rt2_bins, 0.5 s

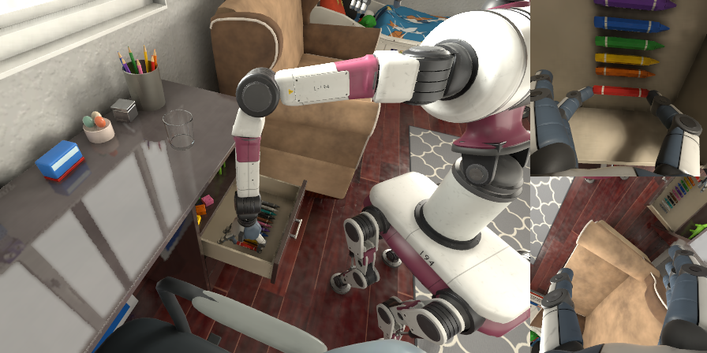R 520 76 702, 0 0 -100, 0 100 0, 126, tips 0 -75 145, 23 74 147, 0 74 147, -23 74 147. L 298 580 40, 1 0 -100, -71 -71 -1, 73, tips 0 49 145, 23 -90 139, 0 -42 146, -23 -90 139. Camera -183 797 905, 62 -35 -70, -43 -90 6

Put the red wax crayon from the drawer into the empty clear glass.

0 128 128 128 128 128 128 0 128 128 128 128 128 128 128 128 128 128 128 128 128 127 141 128 128 128 137 128 128 128 128 131 130 128 128 128 128 129 128
